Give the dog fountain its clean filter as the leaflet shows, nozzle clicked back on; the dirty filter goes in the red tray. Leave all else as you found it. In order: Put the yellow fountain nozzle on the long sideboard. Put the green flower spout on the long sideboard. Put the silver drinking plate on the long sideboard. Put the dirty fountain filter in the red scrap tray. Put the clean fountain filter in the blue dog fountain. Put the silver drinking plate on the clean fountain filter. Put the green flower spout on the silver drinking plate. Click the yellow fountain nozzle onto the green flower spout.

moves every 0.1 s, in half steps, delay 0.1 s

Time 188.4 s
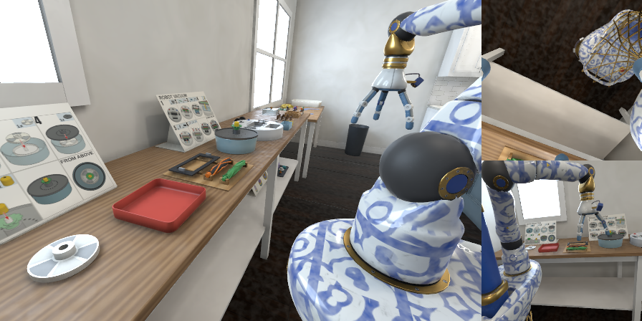C521 R605524425500600500459501409142t500418647i571541647m429541647e622463344

hold
R500498500t500506500i495497500m505497500
Rt500512500i490494500m510494500
R500498500t500511500i490494500m510494500
Rt500509499i491495499m509495499
Rt500506500i491495500m509495500
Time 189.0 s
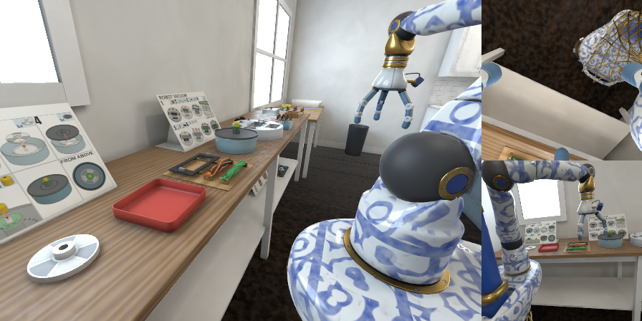C521 R605524425500600500459501409121t500431647i559534647m441534647e622463344

Rt500505500i490495500m510495500
Rt500506500i490494500m510494500
Rt500507500i490494500m510494500
Rt500508500i490494500m510494500 B503497500
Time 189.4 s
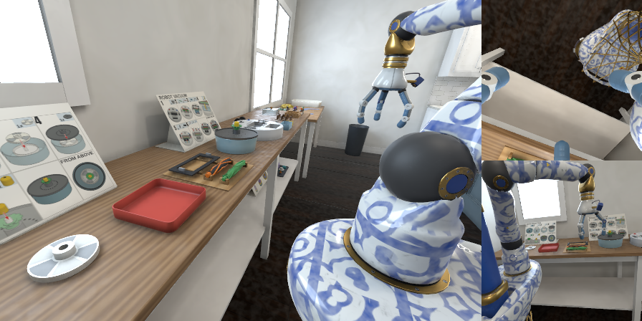C521 R605524425500600500459501409098t500439647i548528647m452528647e622463344

Rt500508500i490494500m510494500 B509490501
Rt500508500i490494500m510494500 B518482502
Rt500508500i490494500m510494500 B526474503
Rt500508500i490494500m510494500 B532467504
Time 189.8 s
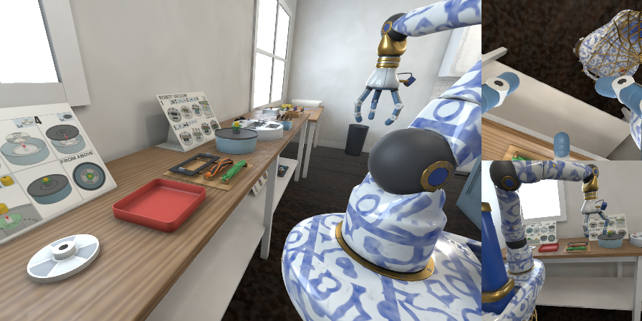C521 R601524434500600501459501409074t500449647i536521647m464521647e618463354

Rt500510500i495497500m505497500 B537461504
R499500502t500512500i496498500m504498500 B542457504
Rt500512500 B545455505
Rt500503499i493496498m507496498 B545454505
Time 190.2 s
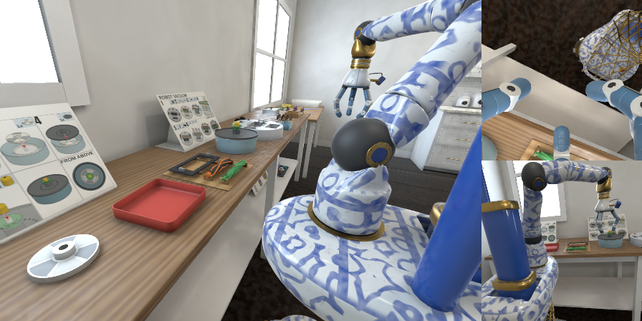C521 R591524459500600500461501408056t500462647i530517647m470517647e609463379

Rt500500499i499500500m501500500 B543455504
Rt500502500m499500500 B540459504
B536464504
B530469503
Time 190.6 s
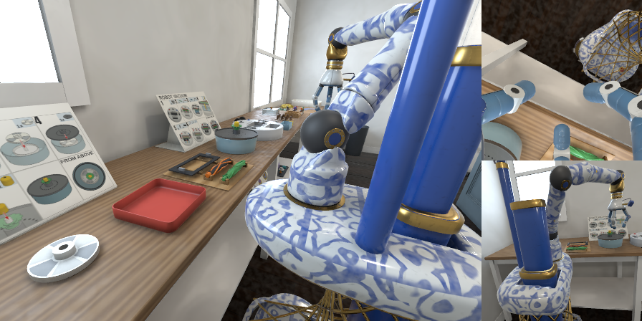C521 R581524483501600500462500408052t500464646i528517647m471516647e600463403

Ri501500500 B522476502
B514485502
hold
hold
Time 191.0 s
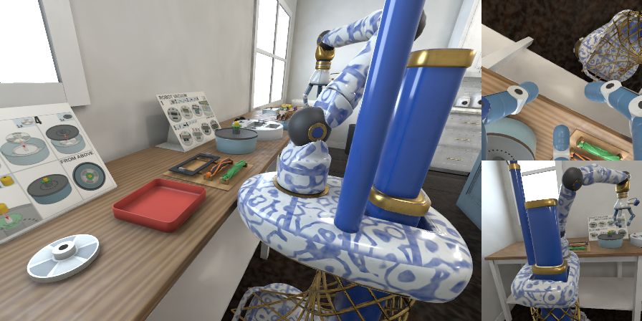C521 R577524492501600500462500407052t500466647i529517647m471517647e597463412

hold
hold
hold
hold
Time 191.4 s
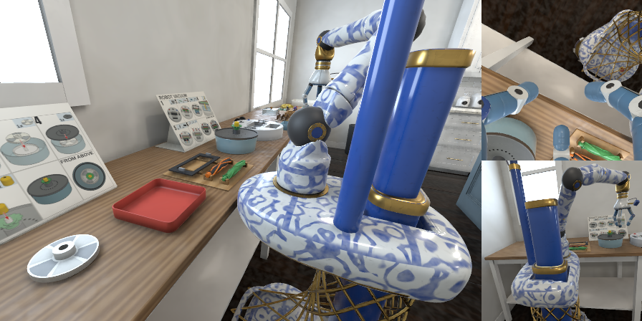C521 R577524492500600500462501407052t500466647i529517647m471517647e597463412

R480502508
R456504520
R433504533
R415506539
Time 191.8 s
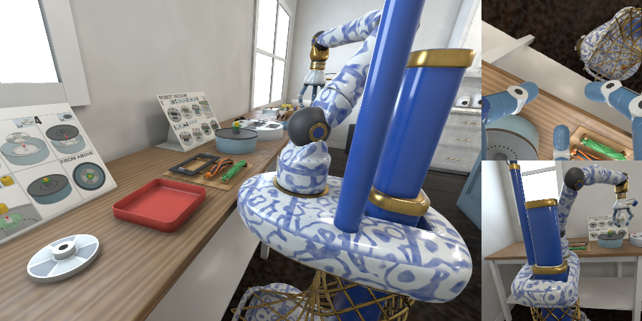C521 R568525496500600500462500407052t500466647i529517647m471517647e594463418

R405508544
R401508544
R401508544
R402508545
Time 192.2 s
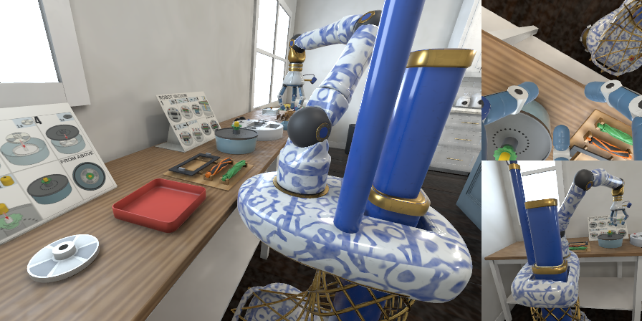C521 R547526505501600500462500407052t500466647i529517647m471517647e585463433

R402508545
R401508544
R401510544
R400510546
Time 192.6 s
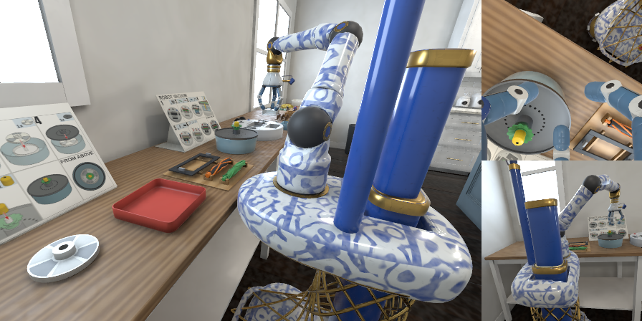C521 R525528515501600500462500407052t500466647i529517647m471517647e573468449

R402512545
R405516544500500500500
R408522543
R413526540
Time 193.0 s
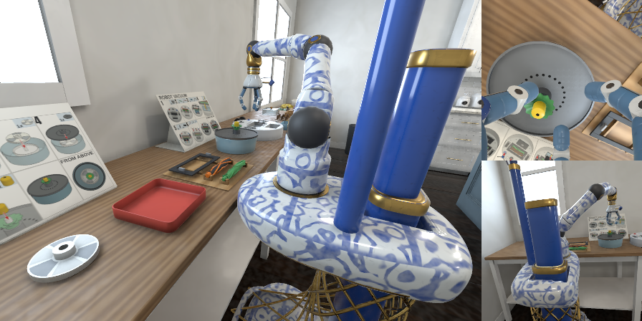C521 R504531525501600499462499407052t500466647i529517647m471517647e556476463

R438530529
R467530515
R488518509
hold
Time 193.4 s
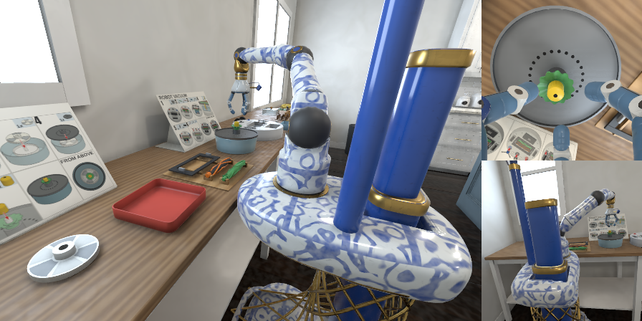C521 R495537529500600500462500407052t500466647i529517647m471517647e548482468

hold
hold
hold
R491512501t500503500i497498500m502499500
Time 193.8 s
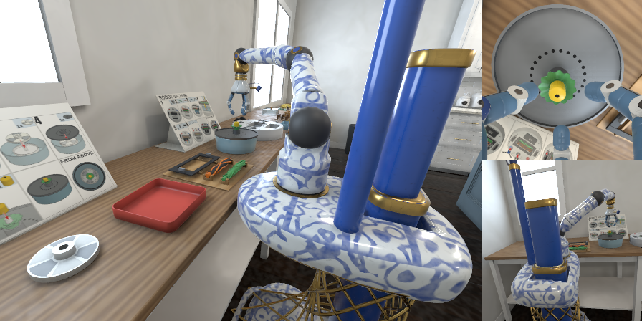C521 R495537529500600500462500407052t500466647i529517647m471517647e548482468

R484528503t500505500i495497500m504498500
R482544504t500505500m504498500e491512507
R484554503t500505500i495497500m504498500
R489546500t500505500i495497500m504498500
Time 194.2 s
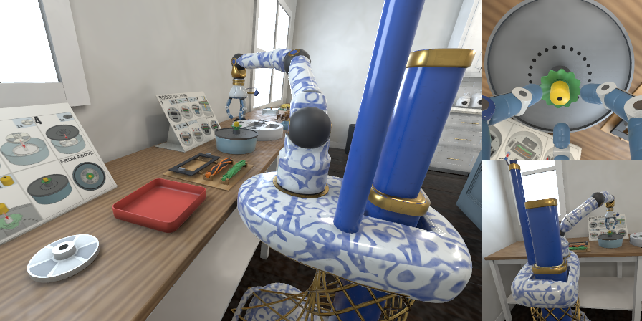C521 R491546529500600500462500407042t500471647i525514647m474515647e546484470

R496534500t500505500i495497500m504498500
R500518500t500505500i495497500m504498500
Rt500505500i495497500m504498500
Rt500505500i495497500m504498500
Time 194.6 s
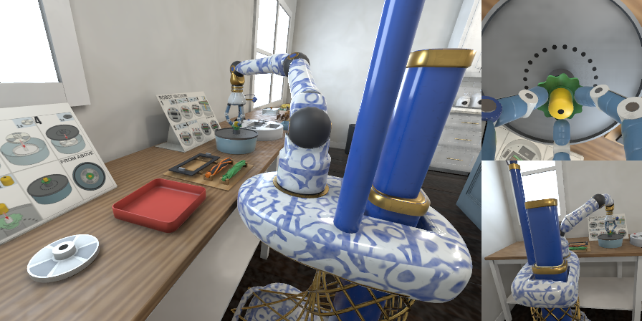C521 R491551530500600500462500407030t500478647i519511647m479512647e547486471

Rt500505500i495497500m504498500
Rt500505500i495497500m504497500
Rt500499500i499500499m504497500
Rt500499499m504497500
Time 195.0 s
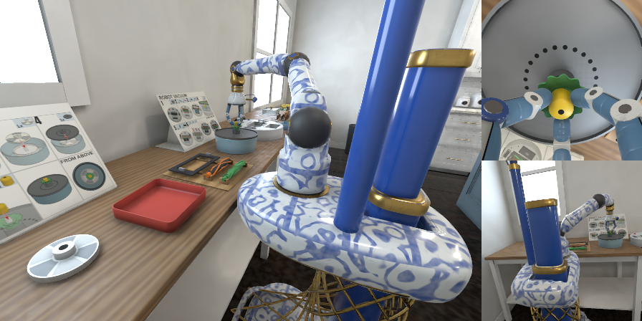C521 R491551530500600500462500407022t500480647i516509648m483509647e547486471

Rm505498500
Rm505498500
Rt500505498i493496497m506497497
Rt500513495i484491492m514492491
Rt500519491i476486485m522487484
R502498501t500516492i479488487m520489487
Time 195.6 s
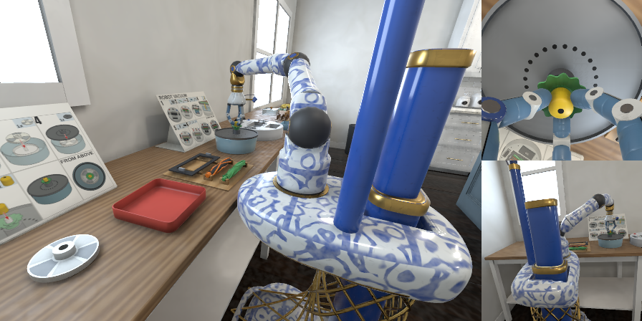C521 R491551530500600500462500407018t500481646i514509646m487508646e547486471

R502488501t500515493i481488488m518489488
R502478501
R502470501t500517492i479486486m520488486
R508466503t500519490i477485484m523487484
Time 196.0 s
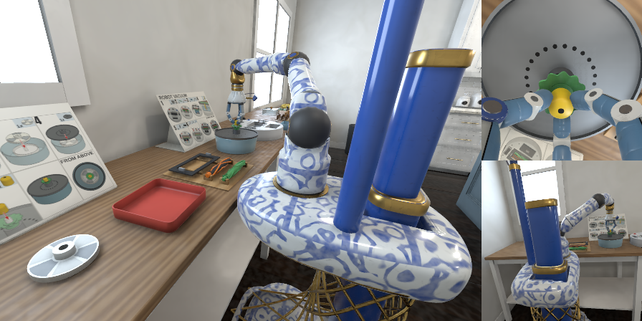C521 R491547530500600500462500407017t500481646i514509646m487507646e547485470

R530472511t500518491i479486486m521488486
R557478519t500515493i482488489m517490489
R580490525
R593502530
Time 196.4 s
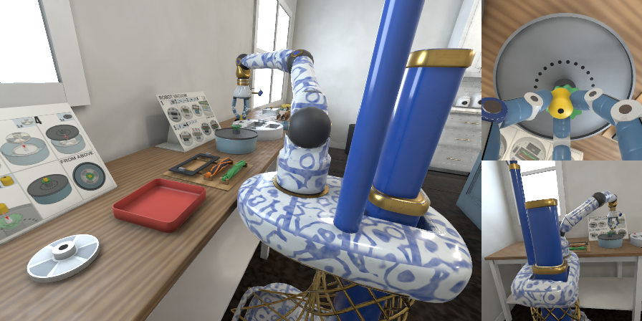C521 R502542533500600500462500407017t500481646i514509646m487507646e552484469

R596514533
R595522533
R587538530
R576556524
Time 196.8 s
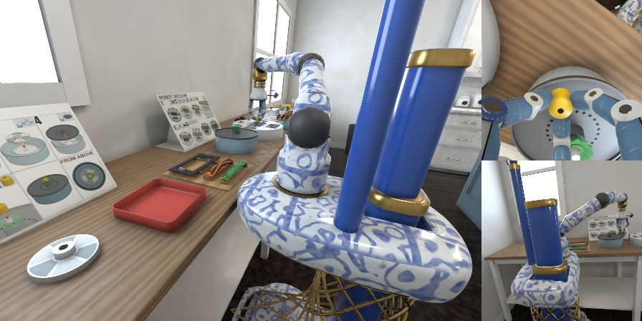C521 R523548541500600500462500407017t500481646i514509646m487507646e562488469

R561574520
R544586514e527532508
R529594508t500516492i481487488m518490489e521534508
R517594506t500519490i478485485m521488486e516536508
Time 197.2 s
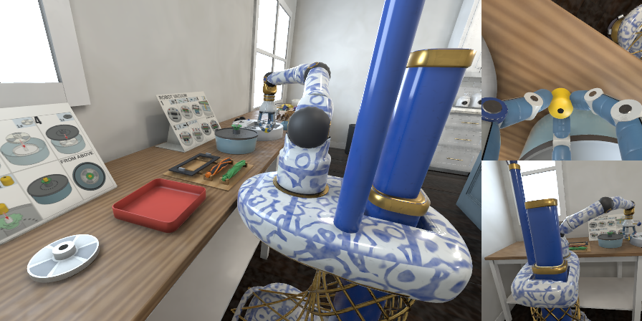C521 R533566544500600500462500407017t500481646i514509646m487507646e568495471

R506580502t500521489i476484483m523487484
R502560501t500522488i475483482m524486483
R500540500
R498524499t500519490i478485485m521488486
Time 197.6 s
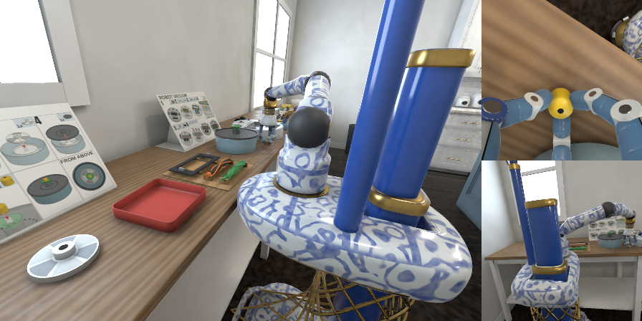C521 R534580545500600500462500407017t500481646i514509646m487507646e569502473

R498512499t500515493i483488489m517491490
R501504498
Rt500517491i480486487m519489488
Rt500520489i478484484m522487485
Rt500516492i482487488m518490489
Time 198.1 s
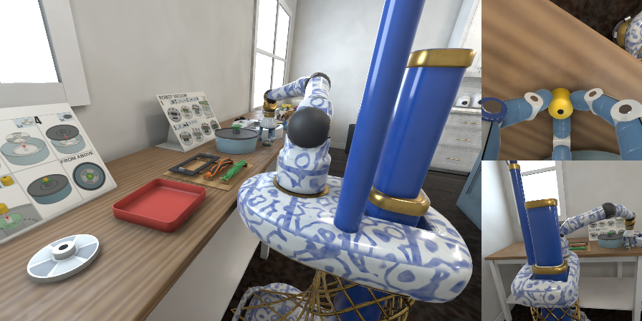C521 R534581545500600500462500407019t500480646i514510646m486508646e570502473

R500502500t500505498i493495497m506496497
R500500500t500499500i501500500m499500500
Rt500499500i501501500m499501500
R500500500t500498500i502501500m499501500
Rt500498500i502501500m498501500
Rt500494500i506503500m494504500
Rt500489500i511505500m488507500
Rt500484500i515507500m484509500
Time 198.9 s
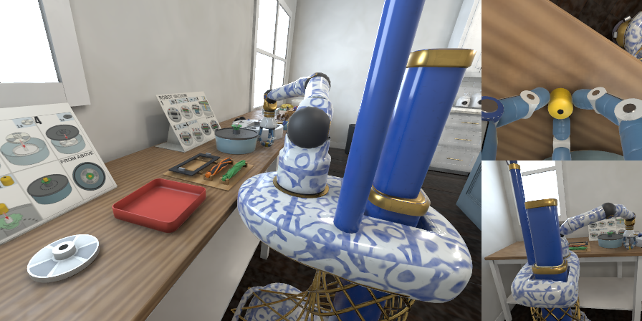C521 R534581545500600500462500407029t500475646i519512646m482510646e570502473

R500492500t500482500i516509500m483510500
R500476500t500484500i516509500m484509500
R500454500t500491500
R498428499
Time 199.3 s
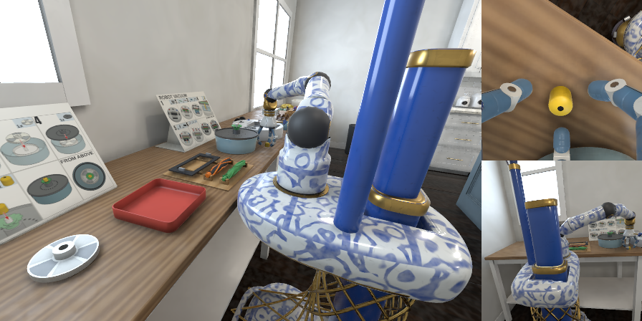C521 R534578545500600500462500407070t500455646i537521646m464521647e569500472

R494410498m496503500
R491402497
R485400494m499501500
R476402491499498502500
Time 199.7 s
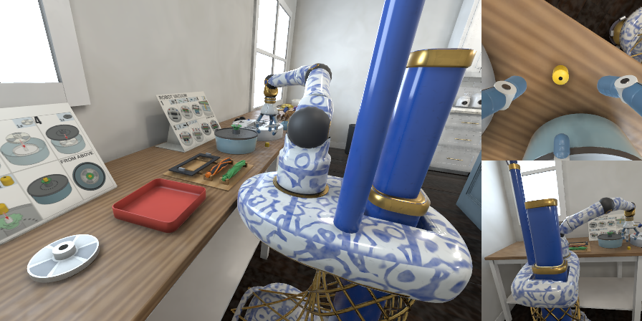C521 R533558544500600500462501407078t500453646i541524646m459524646e567491469

R464406489499496502500
R449418483498494499500
R432434477498492499500
R417456472500492500500
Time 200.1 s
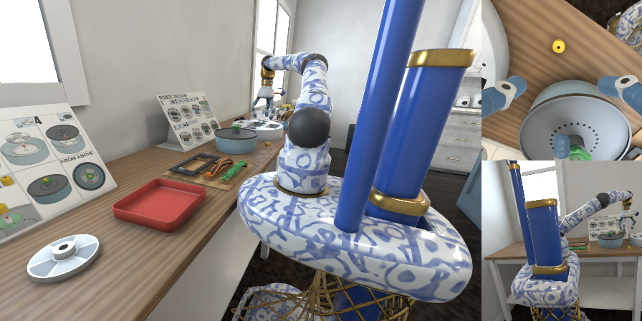C521 R523539541500600500466500406078t500453646i541524646m459524646e559485468

R409476469500490500500e455480496
R405492467498490499500
R407504468498490499500
R415524471500490500500
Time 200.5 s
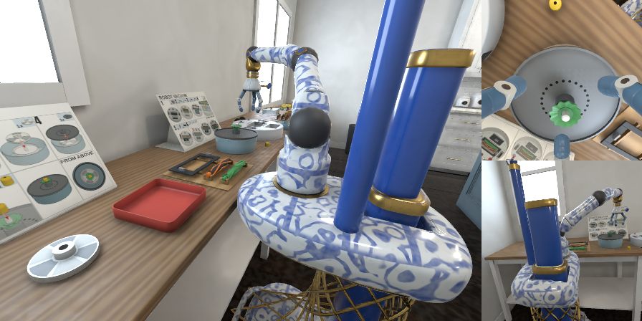C521 R503534534500600500472500404078t500453646i541524646m459524646e549482468

R432538477
R460540487499496502500
R485534494
R498518499
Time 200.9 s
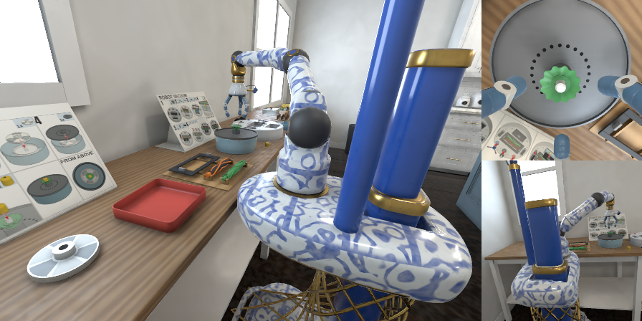C521 R491542530500600500477500403078t500453646i541524646m459524646e546484470

hold
R500500500
hold
R500506500t500504500i497498500m503498500
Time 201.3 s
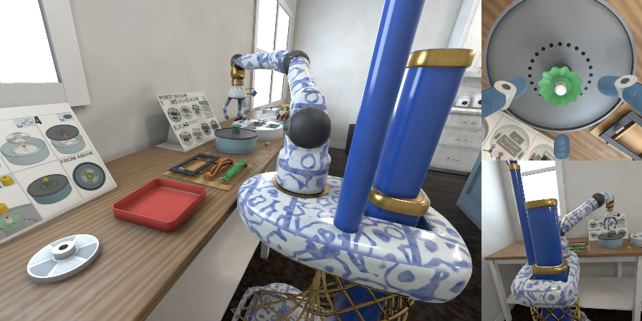C521 R491543529500600500477500403078t500453646i541524646m459524646e546485470

R500526500t500505500i496497500m504497500
R500542500t500505500
R498546499t500505500i496498500m504498500
R498540499t500505500i496498500m504498500
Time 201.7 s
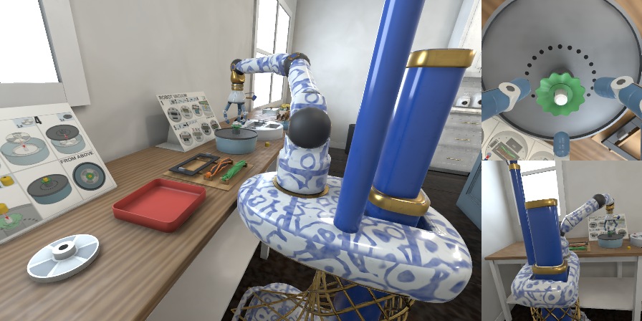C521 R490552529500600500477499403067t500460646i536521646m463521647e548487471

R500522500t500505500i496498500m504498500
Rt500505500i496498500m504498500
Rt500505500i496498500m504498500
Rt500505500i496498500m504498500
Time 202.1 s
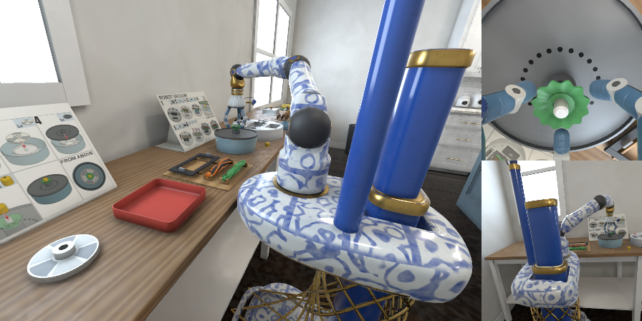C521 R491554529500600500477500403058t500465646i533519646m467519647e548488472

Rt500505500i496498500m504497500
Rt500499500i496498500m504497500
Rt500499500i497498500m504497500
Ri501500500m504498500
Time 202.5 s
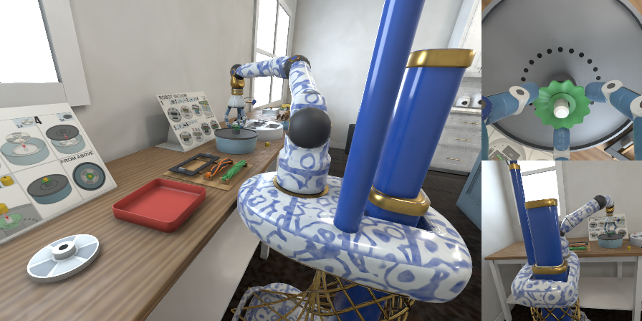C521 R491554529500600500477500403051t500466647i529517646m472516647e548488472

Rm504498500
Rt500504499i496498499m503499499
R500500500t500508498i490494498m508495497
Rt500512496i485492495m512492494
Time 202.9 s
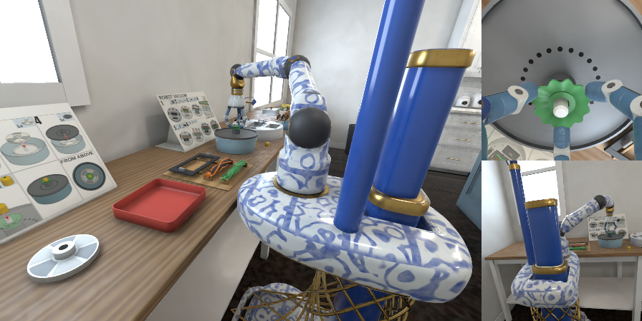C521 R491554529500600500477500403049t500467647i529516646m474515646e548488472

Ri486492495m513492494
Rm513493495
R500494500t500511497
R500480500
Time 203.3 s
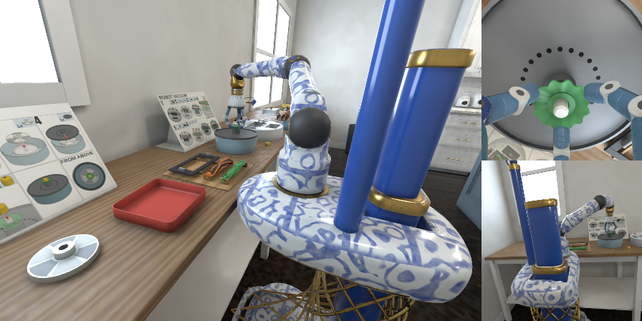C521 R491554530500600500477500403047t500467646i528516646m474515646e548488471

R500466500m512492496
R500456500
R503456491
R514462462
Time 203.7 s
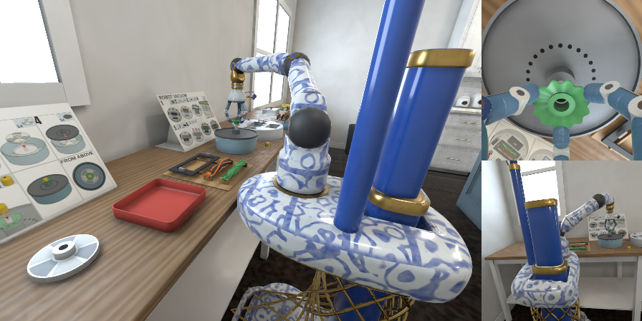C521 R491545529500600500477500403047t500468646i527516646m474514646e548485470

R526472435e551446459
R533488416i488491496m513492495
R534502406500500500500
R537512405
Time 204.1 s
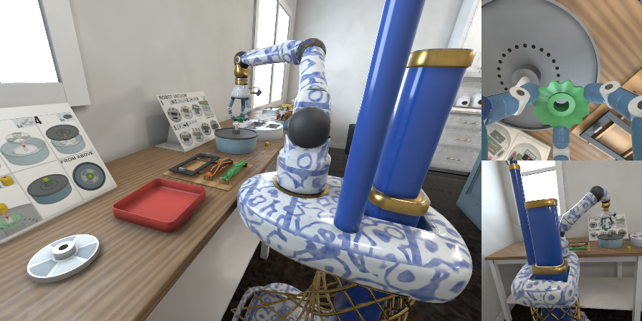C521 R497542512500600501477501403047t500467646i528516646m474514646e560473459

R537522405
R532540414
R528560425
R521578442
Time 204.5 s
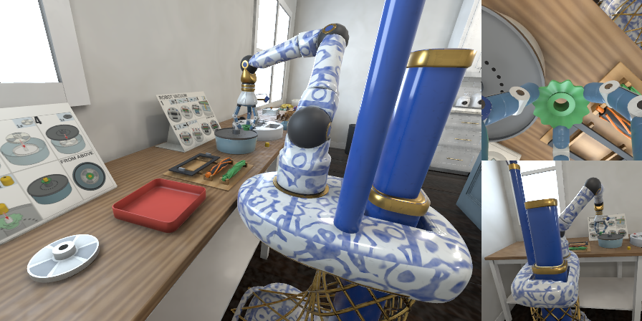C521 R505551493500600501477501403047t500467646i528516646m474514646e570467449

R516590457
R510594474
R506590483
R503576492e490522526
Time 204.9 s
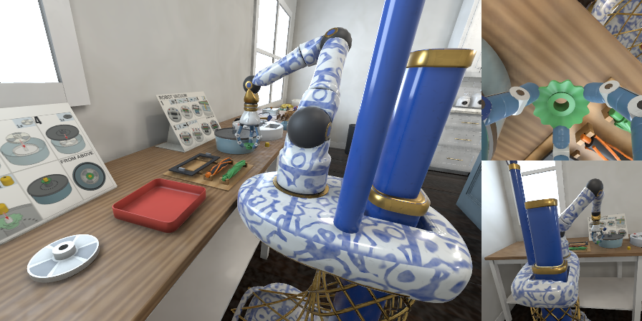C521 R507572487500600500477500403047t500467646i528516646m474514646e572471453

R501556496
R499536497
R500520500
R500510500
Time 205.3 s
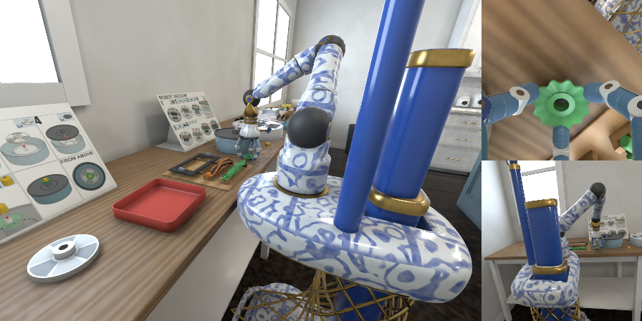C521 R507581486500600500477500403047t500467646i528516646m474514646e570474457

hold
hold
hold
R500498500t500507498i492494497m508495497
Rt500502500i498499500m502499500
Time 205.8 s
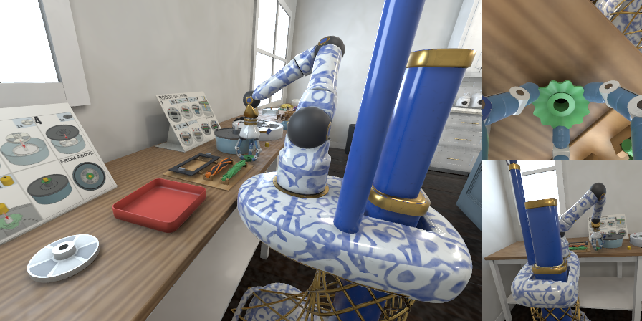C521 R507581486500600500477500403047t500467646i528516646m474514646e570474457

Rt500499500i501500500m499500500
Rt500499500i501501500m499501500
Rt500498500i502501500m498501500
Rt500498500i502501500m498501500
Rt500494500i505503500m494504500
